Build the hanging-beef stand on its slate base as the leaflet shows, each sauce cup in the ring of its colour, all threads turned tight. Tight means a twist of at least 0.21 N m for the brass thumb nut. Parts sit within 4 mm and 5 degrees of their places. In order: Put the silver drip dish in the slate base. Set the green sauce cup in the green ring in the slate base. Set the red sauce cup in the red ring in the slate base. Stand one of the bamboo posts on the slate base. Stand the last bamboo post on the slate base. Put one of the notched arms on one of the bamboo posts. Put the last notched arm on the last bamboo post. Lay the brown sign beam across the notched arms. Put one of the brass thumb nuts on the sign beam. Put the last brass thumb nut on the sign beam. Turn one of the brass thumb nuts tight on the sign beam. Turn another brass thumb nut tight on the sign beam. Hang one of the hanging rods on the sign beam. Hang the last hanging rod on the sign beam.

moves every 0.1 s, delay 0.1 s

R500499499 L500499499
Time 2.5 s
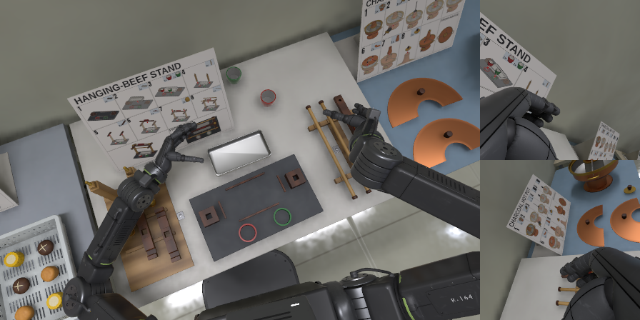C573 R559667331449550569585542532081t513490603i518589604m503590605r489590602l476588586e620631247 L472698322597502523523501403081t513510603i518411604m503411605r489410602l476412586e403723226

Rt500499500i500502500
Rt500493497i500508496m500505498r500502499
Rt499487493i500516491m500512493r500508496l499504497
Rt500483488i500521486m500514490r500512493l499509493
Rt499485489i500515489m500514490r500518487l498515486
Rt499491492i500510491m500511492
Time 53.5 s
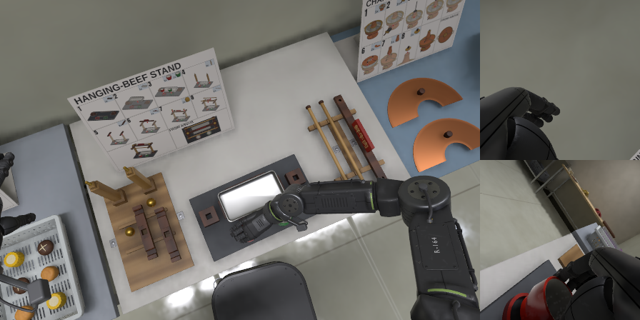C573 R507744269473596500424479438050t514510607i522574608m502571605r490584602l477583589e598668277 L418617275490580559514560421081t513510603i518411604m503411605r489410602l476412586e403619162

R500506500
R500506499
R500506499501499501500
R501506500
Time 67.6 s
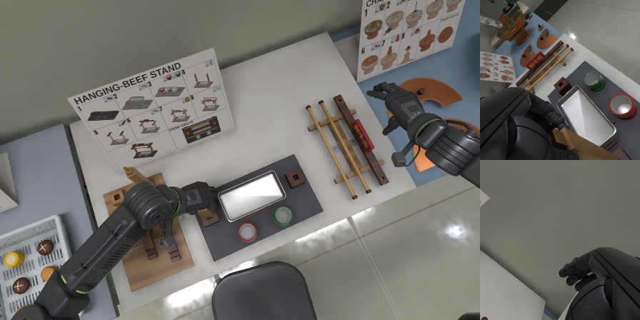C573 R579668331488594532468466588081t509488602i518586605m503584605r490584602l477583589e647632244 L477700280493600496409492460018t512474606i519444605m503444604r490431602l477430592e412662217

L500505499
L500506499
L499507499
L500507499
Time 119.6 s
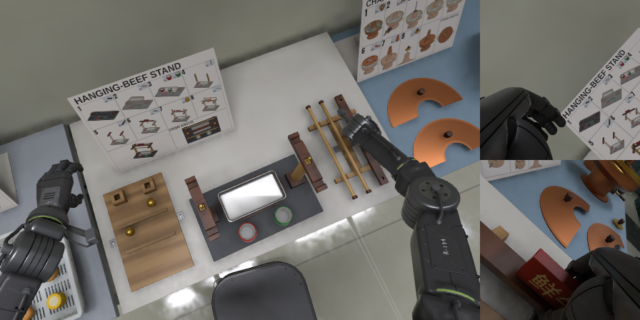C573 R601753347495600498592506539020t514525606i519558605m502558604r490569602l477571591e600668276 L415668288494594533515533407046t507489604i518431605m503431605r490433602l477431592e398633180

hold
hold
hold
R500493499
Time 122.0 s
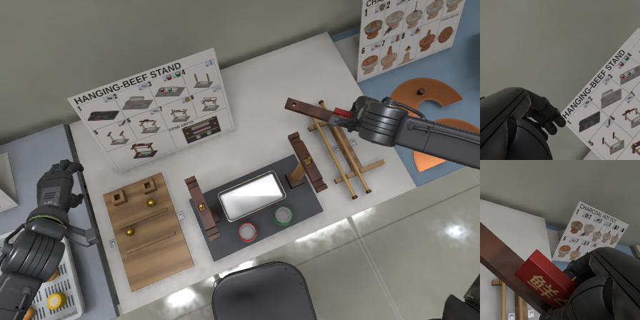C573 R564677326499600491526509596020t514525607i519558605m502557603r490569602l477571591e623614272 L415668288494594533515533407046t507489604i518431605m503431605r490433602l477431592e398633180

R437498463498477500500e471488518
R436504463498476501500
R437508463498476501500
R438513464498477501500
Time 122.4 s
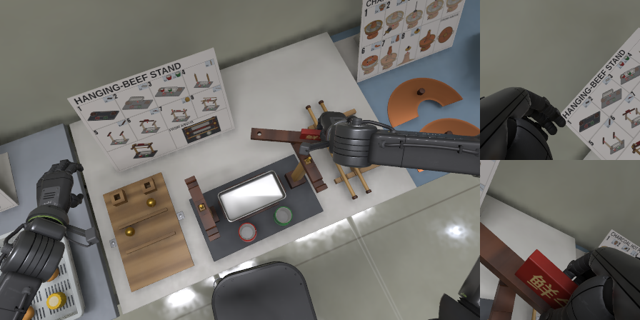C573 R546677316502599489504511599020t514525607i519558605m502557603r490569602l477571591e616611276 L415668288494594533515533407046t507489604i518431605m503431605r490433602l477431592e398633180

R440517465499478501500e458501521
R444520468499479501500
R449521470499481501500
R456520474499483501500
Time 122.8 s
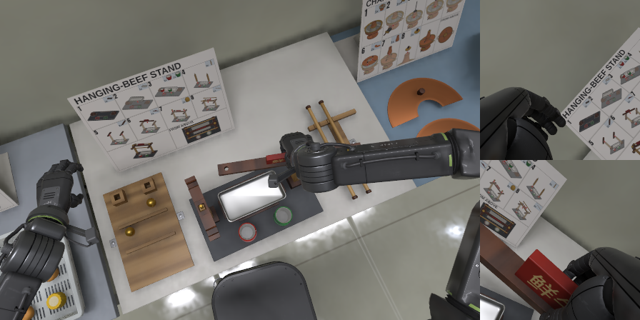C573 R525683303505599489476512596020t514525607i519558605m502557603r490569602l477571591e599612284 L415668288494594533515533407046t507489604i518431605m503431605r490433602l477431592e398633180

R463518477499485502500
R471514482499488502500
R478511486499491501500e480506506
R486507490499494501500e485501503
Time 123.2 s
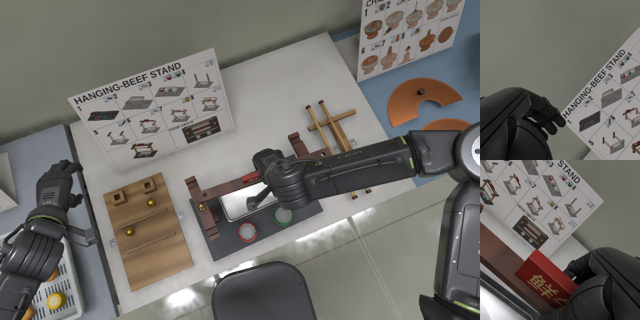C573 R513689297506599488461513591020t513525607i519558605m502557603r490569602l477571591e590615287 L415668288494594533515533407046t507489604i518431605m503431605r490433602l477431592e398633180

Re493501502
hold
R501499499
hold
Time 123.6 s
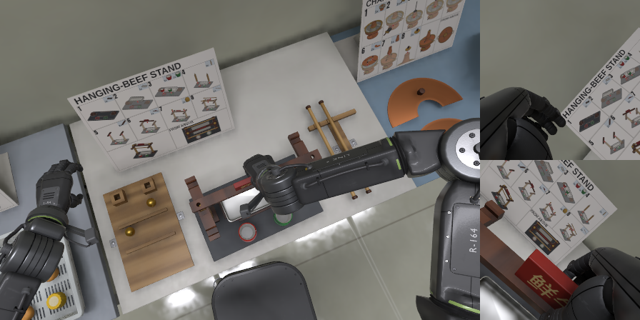C573 R510690295506599488458514590020t513525607i519558605m502557603r490569602l477571591e589615288 L415668288494594533515533407046t507489604i518431605m503431605r490433602l477431592e398633180

hold
hold
hold
R502501500499499502500
R503503501498498503500
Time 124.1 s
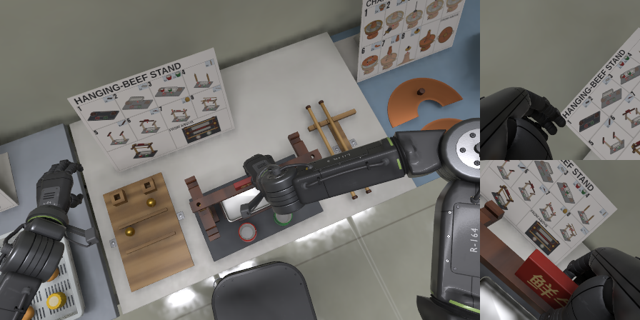C573 R510690295506599488458514590020t513525607i519558605m502557603r490569602l477571591e589615288 L415668288494594533515533407046t507489604i518431605m503431605r490433602l477431592e398633180

R503505501498498504500
R503506501498498503500
R503507500499499502500
R502507500
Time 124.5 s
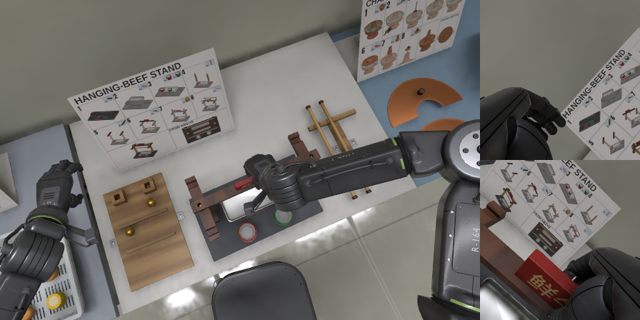C573 R511691295503599486455514588020t513525607i519558605m502557603r490569602l477571591e591617288 L415668288494594533515533407046t507489604i518431605m503431605r490433602l477431592e398633180

R501507499
R501507499
R501507499
R501507499
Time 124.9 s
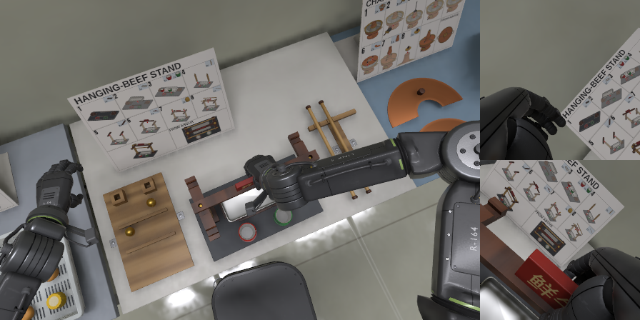C573 R511694295502599485455514588020t513525607i519558605m502557603r490569602l477571591e591620288 L415668288494594533515533407046t507489604i518431605m503431605r490433602l477431592e398633180

R501506499
R501506499
R502506499
R502507499
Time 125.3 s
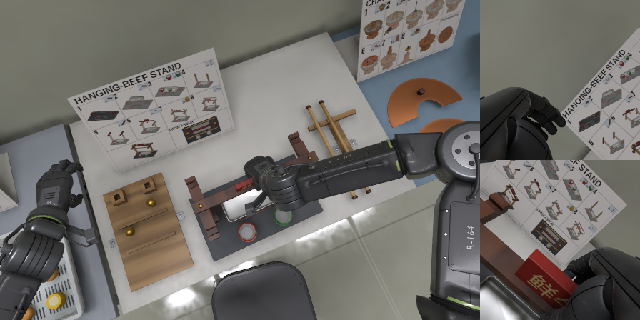C573 R511697295502599485455514588020t513525607i519558605m502557603r490569602l477571591e591621288 L415668288494594533515533407046t507489604i518431605m503431605r490433602l477431592e398633180

R502507499
R501507499
hold
hold
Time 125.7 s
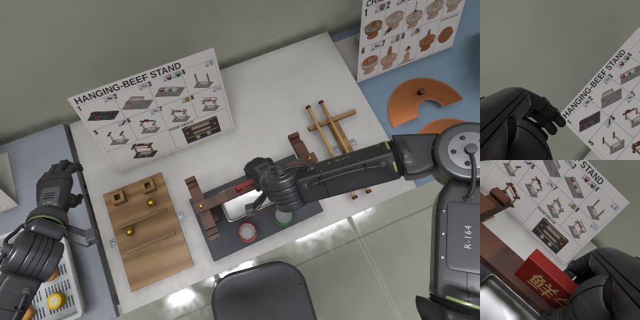C573 R511699295502599485455514588020t513525607i519558605m502557603r490569602l477571591e590623289 L415668288494594533515533407046t507489604i518431605m503431605r490433602l477431592e398633180

hold
Rt498514497i500502500m500502500
Rt494482498i500512500m500510499
Rt495479498m500509499
Rt497477498i499512500m500508498
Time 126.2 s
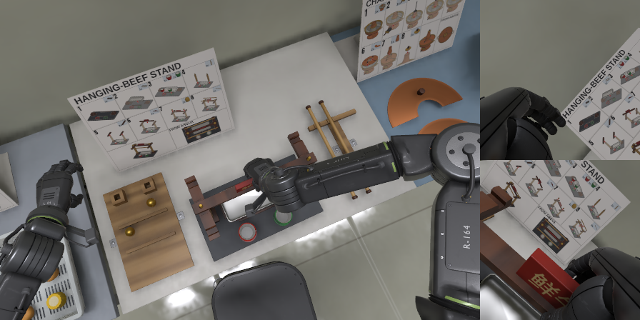C573 R511699295502599485455514588030t510521606i519564605m502562603r490569602l477571591e590623289 L415668288494594533515533407046t507489604i518431605m503431605r490433602l477431592e398633180

R502500500t497485497i500507500m500509501
Rt498496498i499502500m501505502
Rt498503499i500498500m501502503
Rt499506500
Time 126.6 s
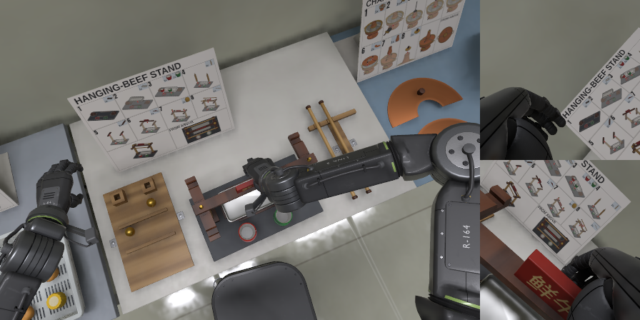C573 R511700295502599485455514588057t507503604i518572605m503571603r490569602l477571591e591623289 L415668288494594533515533407046t507489604i518431605m503431605r490433602l477431592e398633180

Rt500506500
hold
hold
hold
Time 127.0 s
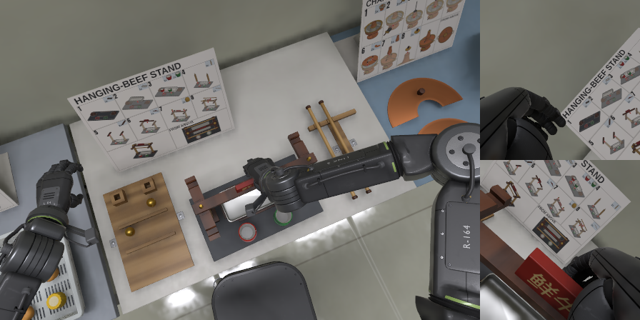C573 R511700295502599485455514588049t507509604i518570605m503570605r490569602l477571591e591623289 L415668288494594533515533407046t507489604i518431605m503431605r490433602l477431592e398633180

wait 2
Lt500502500i500497501m500499500r500501500
Lt502508501i500491501m501494501r500513495l501505500
Lt504516501i501484500m501486501r501528481l503522494
Lt505518499i502484499m502482500r502530465l505536477
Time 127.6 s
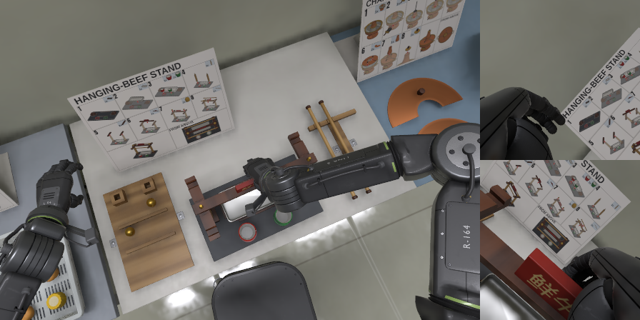C573 R511700295502599485455514588048t507509604i518570605m503570605r490569602l477571591e591623289 L415668288494594533515533407061t509497605i518422606m504425606r490446597l478438591e398633180

Lt504514498i502491499m502485499r502519462l504530462
Li501495499r501508474l502515466
Lr500502489l500502481
Lt500501500m500499500r500501495l501500494
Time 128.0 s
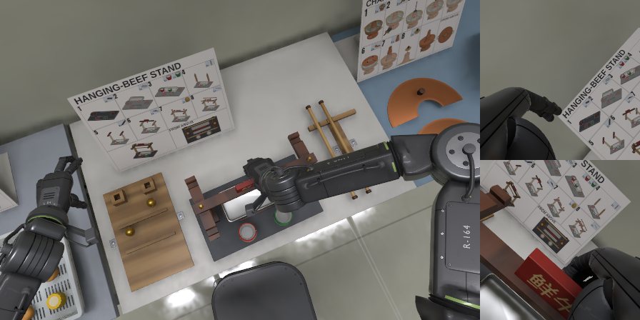C573 R511700295502599485455514588048t507509604i518570605m503570605r490569602l477571591e591623289 L415668288494594533515533407081t513510603i520412605m506411605r491467559l482468553e398633180

R501498499 L502501499t500493501i500504501m500503500r500500496l500499497
R501492500e499492499 L504509500499503500500t500487501i500510501m500508500
R501484500 L506519501498506500500t500487501i500513501m500512500
R501473501 L509532502495510501500i500511500m500512500
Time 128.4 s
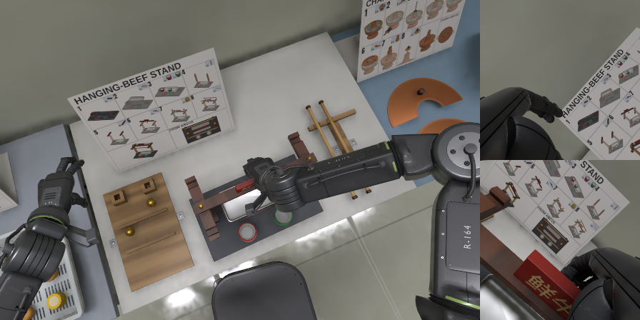C573 R511698296502599485455514588048t507509604i518570605m503570605r490569602l477571591e591621288 L416670288495595532513532406069t513501604i520421606m506418605r491467555l482467550e398633180

R501462502 L511543502494513502500t500495501i500510500m500512500
R504452504 L514554503492517502500t500496499i500509500m500512500e500511519
R511447507 L515561503491519502500t500498498i500503500m500505500e501513523
R527455514504501502500 L516565503490520502500t500494499i500503500m500505500e502515528
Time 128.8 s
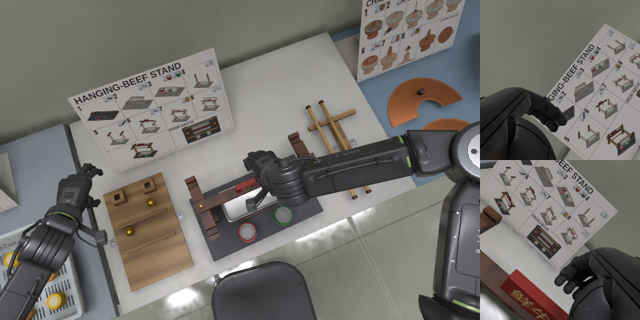C573 R511686297502599485455514588048t507509604i518570605m503570605r490569602l477571591e593616287 L419684289498597526499526403051t513495605i520431606m506430605r491467555l482467550e398636183

R543468520508502503500 L517567503490521502500t500498500i500503500m500503500
R556480524511503504500e557497475 L517567504490521502500t501485499i499510499m500510498r500499498l501500498
R563487526512504503500 L517566504491520502500t500497500i500501500m500501500r500499500l501500500
R564489527513504503500 L516562504491519502500t500489499i500504499m500504499
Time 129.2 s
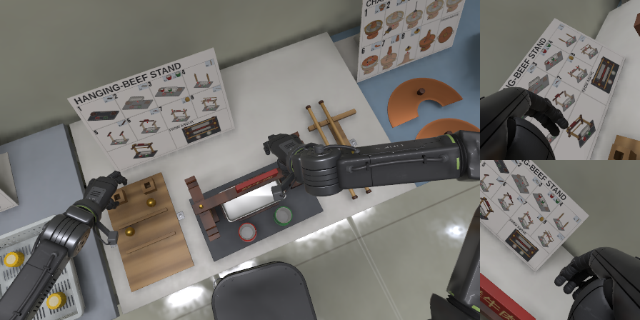C573 R524676304498600494457504590048t507509604i518570605m503570605r490569602l477571591e607611281 L424706291501599514476514404037t513486605i519437605m506437605r492466554l482467549e399641192

R564490527513504503500 L514557503492517502500t499503500i501496500m500496501r500500501l500500501
R564491527512504503500 L512549502493515502500
R564491526512504503500 L510542502494513502500
R564491526512504503500e545520456 L509534501495511502500i500498500
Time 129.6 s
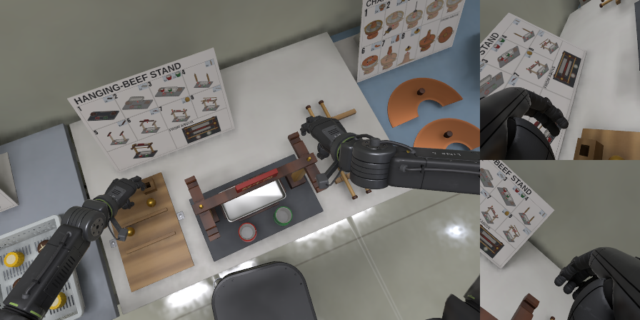C573 R544673314494599508461490591048t507509604i518570605m503570605r490569602l477571591e626615270 L428725292501600505458505410039t513486604i520435605m506434605r492466555l482467550e402649203

R562491526512503503500e538520457 L507527501496509501500
R558492524512503503500e532519459 L505517500
R553493522511503503500
R546494519509503502500 L501502500500501501500
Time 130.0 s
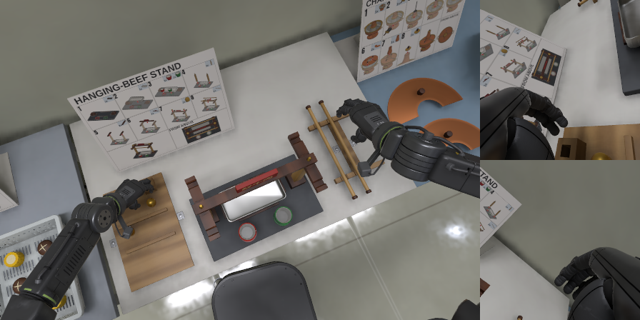C573 R564670323490597521464477590048t507509604i518570605m503570605r490569602l477571591e640622256 L430733292501600500449501414041t512487604i520433605m506434605r492466555l482467550e405654208

R540494516508503502500
R532495513507502501500
R525496510505502501500
R516497506503501501500
